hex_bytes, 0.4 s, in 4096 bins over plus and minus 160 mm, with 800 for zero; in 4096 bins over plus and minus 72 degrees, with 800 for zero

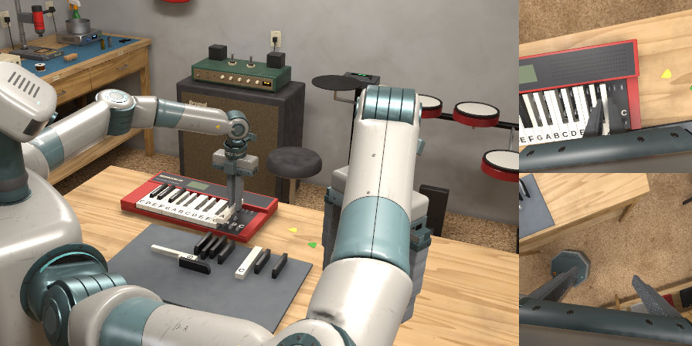R 162 504 672, 0 100 0, 63 0 -78, 128. L -55 855 1532, 0 100 0, 91 0 -42, 11. Base. Camera 1776, 1 44 90, 100 -2 0

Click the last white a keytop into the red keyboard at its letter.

8008008008008008000008048058DF800800800FFF800800800
